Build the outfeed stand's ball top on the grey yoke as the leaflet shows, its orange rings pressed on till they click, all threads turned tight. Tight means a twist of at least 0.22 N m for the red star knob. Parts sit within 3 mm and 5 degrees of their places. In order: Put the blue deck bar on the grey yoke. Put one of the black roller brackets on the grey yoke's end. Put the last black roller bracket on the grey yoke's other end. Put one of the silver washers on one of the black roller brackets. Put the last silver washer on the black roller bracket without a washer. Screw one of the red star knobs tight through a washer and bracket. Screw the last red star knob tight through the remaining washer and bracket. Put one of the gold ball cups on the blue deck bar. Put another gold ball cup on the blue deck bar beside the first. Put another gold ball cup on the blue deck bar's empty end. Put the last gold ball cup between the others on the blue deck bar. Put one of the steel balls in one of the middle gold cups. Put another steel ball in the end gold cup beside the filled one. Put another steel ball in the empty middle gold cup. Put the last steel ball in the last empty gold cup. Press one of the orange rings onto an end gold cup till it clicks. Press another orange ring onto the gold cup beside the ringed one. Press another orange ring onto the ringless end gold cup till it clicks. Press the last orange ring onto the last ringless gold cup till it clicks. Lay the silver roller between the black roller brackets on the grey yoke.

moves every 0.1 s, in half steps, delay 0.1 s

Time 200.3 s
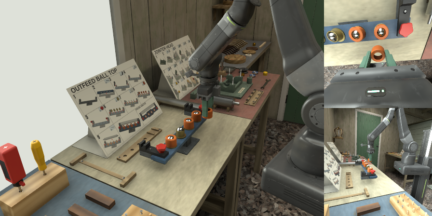C526 R537631495500600500552500585039e566496452

R424478444
R426482444
R427490447
R434498452
R452512464
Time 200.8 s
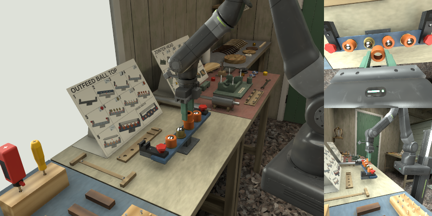C526 R516626480500600500552500585039e560495441

R472520478
R489516492
R498504498
hold
hold
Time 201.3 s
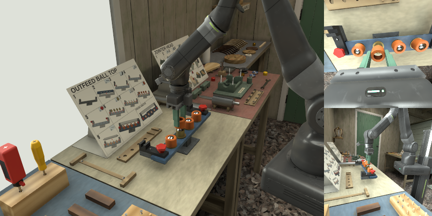C526 R510630476500600500552500585039e554498440

hold
hold
R504500501
R506500501
R504498501
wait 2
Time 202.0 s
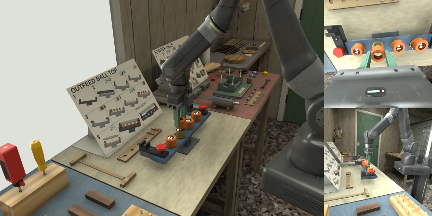C526 R510630476500600500552500585039e554498440

hold
R502508498
R502518498
R502522498
R502524498
R502528498
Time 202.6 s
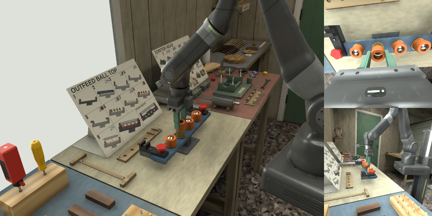C526 R510633476500600500552500585039e552499441

R502532500
R502524500
R502514500
R502510498
R502514498
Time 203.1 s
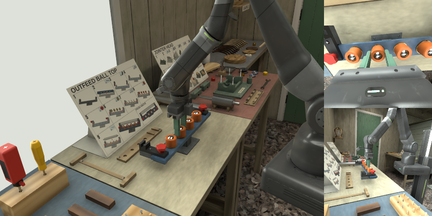C526 R510639476500600500552500585039e548503442

R502518498
R502520498
R502522500
R502520500
R502512500
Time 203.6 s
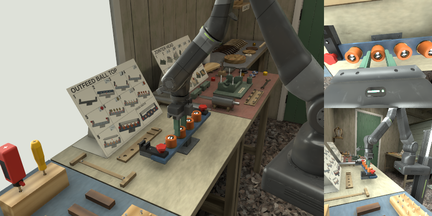C526 R510640476500600500552500585039e547503443

R502504498
R502496498
R502488498
hold
R502492500
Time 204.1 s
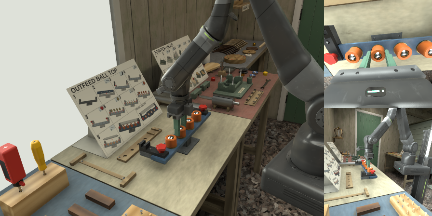C526 R510639476500600500552500585039e548503442

hold
hold
hold
R502504498
R502510498500500500513
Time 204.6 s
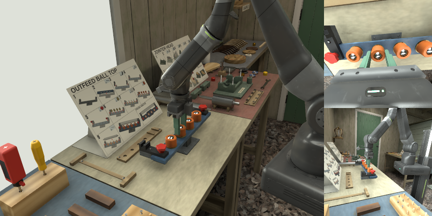C526 R510638476500600500552500585039e549502442

R502508500
R502502500
hold
hold
hold
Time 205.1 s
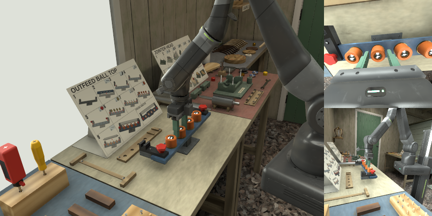C526 R510640476500600500552500585052e547503443

R502494498
R502476498
R502456500
R503444515
R503444533
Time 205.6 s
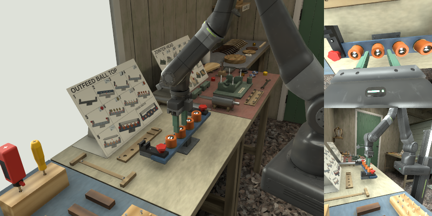C526 R510634476500600500552500585052e551501441

R504460562
R503478586
R504494601
R504506603
R504512601
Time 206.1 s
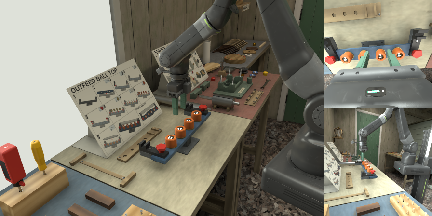C526 R511627497500600499552501585052e555500449

R504514601
R504516601
R502518600
R502516600
R504516601
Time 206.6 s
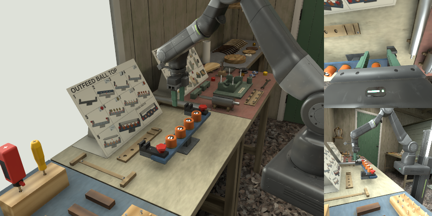C526 R511631525500600499552501585052e552511466

R504516601
R503518598
R503520596
R502522592
R503526586
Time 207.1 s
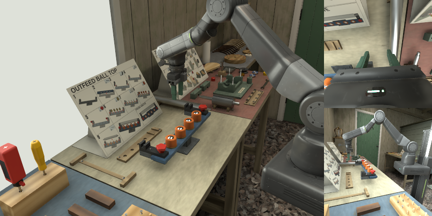C526 R511637553500600499552501585052e550527483

R503530578
R503532558
R502530533
R499516514
R500504502
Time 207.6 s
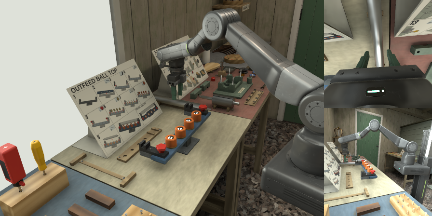C526 R512645569500600499552501585052e549544495

hold
hold
R500498498
hold
hold
R498498498
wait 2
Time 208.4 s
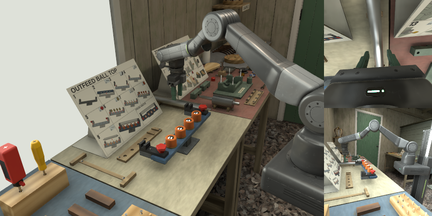C526 R511645569500600500552500585052e548545495

hold
R501516496
R501532496
R501540496
R500534498500500500473
R500520498
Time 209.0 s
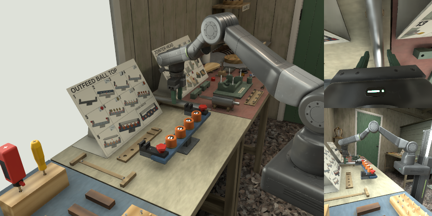C526 R511651569500600500552500585052e547548496

hold
hold
hold
hold
R500494498
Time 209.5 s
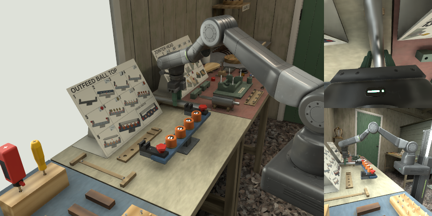C526 R511654569500600500552500585035e547550496

R500478498
R500458498
R500434498
R505420495
R515414487502502500500
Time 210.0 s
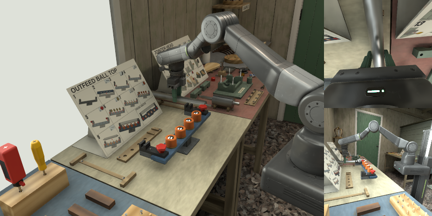C526 R511647569500600499552500585035e548545495

R529420477500506500500
R546440464500510500500
R559464453500514500500
R561482439500520500500
R555488429500528500500
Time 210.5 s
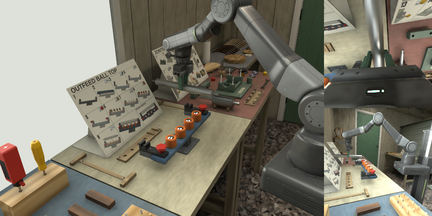C526 R521630562500600500558500581035e556526488

R538492424498536500500
R517492426498542500500
R495494432500544498500
R482494435500544498500
R474494438498546500500
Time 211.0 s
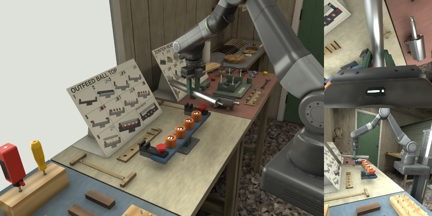C526 R529629543500600500583500556035e560513477

R469494441498546502500
R466496438500544500500
R464496436500544500500
R460496433500544500500
R459494431500544500500
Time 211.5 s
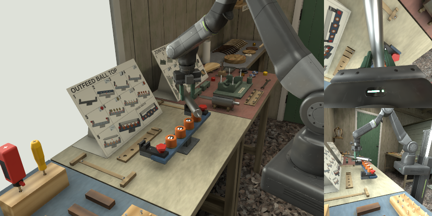C526 R520629526500600500599500514035e557508467

R457494428500544502500
R458496424500544502500
R455496421500546500500
R453496421500544500500
R459504431498538500500
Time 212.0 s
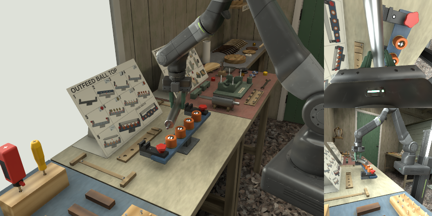C526 R508629506500600500596500471035e552505456

R469514443498530500500
R481524463500518502500
R491526482500508502500
R497516493500504500500
hold
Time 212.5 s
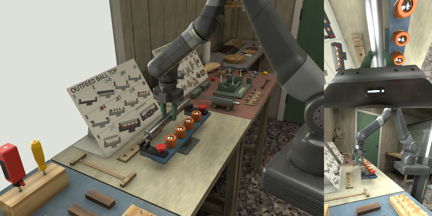C526 R500634493500600500586500449035e546507450

hold
hold
hold
hold
R504496501
hold
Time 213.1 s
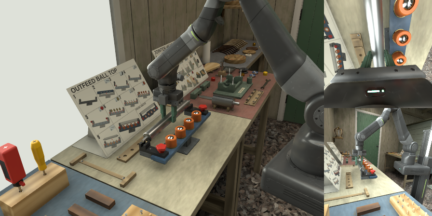C526 R500635493500600500585500448035e545508450

hold
hold
R502498498
R502502498
R502506498
R502508498
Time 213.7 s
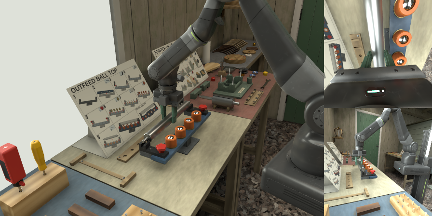C526 R500636493500600500585500448035e545508451

R502510498
R502512500
hold
hold
R502494498
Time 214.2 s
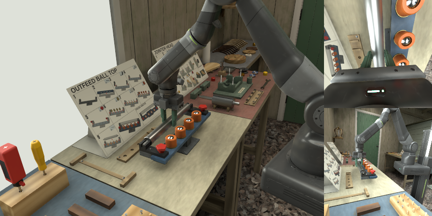C526 R500640493500600500585500448035e543510452

hold
hold
R502498498
R502504498500500500513
R502504500
hold
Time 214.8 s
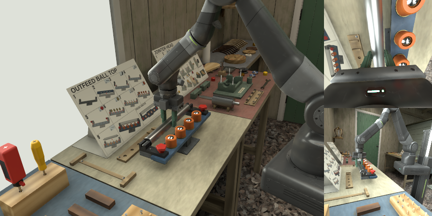C526 R500641493500600500585500448035e543510452

hold
hold
hold
R502496498
R502478498
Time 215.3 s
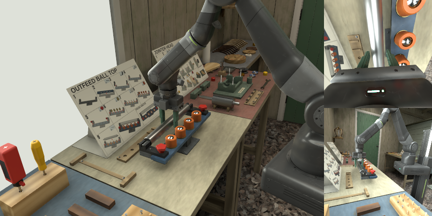C526 R500641493500600500585500448048e542511452

R502458498
R504442499
R507432497
R514426493
R521424488
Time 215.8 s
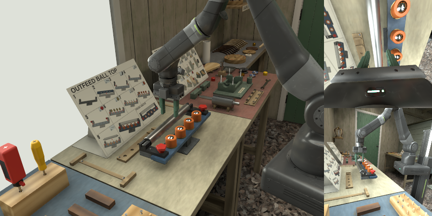C526 R501627493500600500585500448048e549504449

R528426483
R532430482
R530446484
R523464488
R511480494
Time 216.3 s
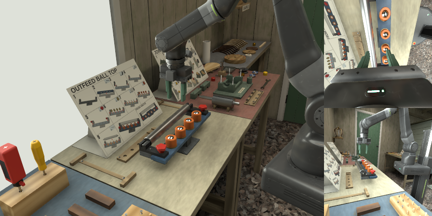C526 R508610488500600500585500448048e562494441

hold
R502498498
hold
hold
hold
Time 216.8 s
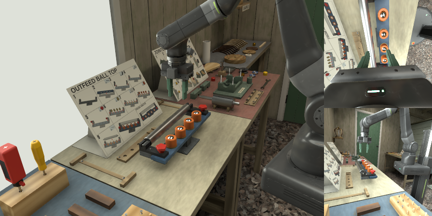C526 R509608488500600500585500448048e564493440

hold
hold
hold
hold
hold
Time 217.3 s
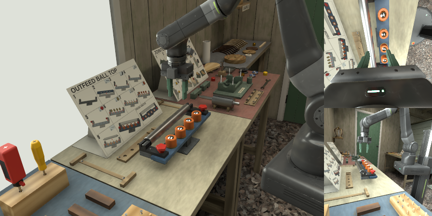C526 R509608488500600500585500448048e564493440

done
